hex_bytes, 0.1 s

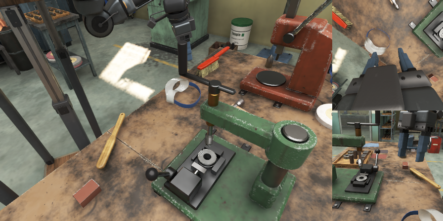R 46 330 678, 17 98 8, 16 5 -99, 58. Camera 1427, -5 66 75, 100 7 0

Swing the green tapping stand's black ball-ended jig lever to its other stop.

74F9047F080A889893620
